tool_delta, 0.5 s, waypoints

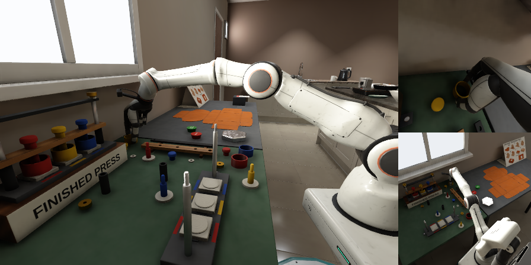R -312 308 836, -14 99 -10, -58 0 81, 31, tips 22 30 176, 22 104 178, 9 62 93, -14 58 83, -30 58 75. Base. Camera 337, 0 33 95, 100 0 0

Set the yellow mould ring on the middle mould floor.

R514475468500500500486t501509499i501491499m500502495r499503496l500502497 B500500500
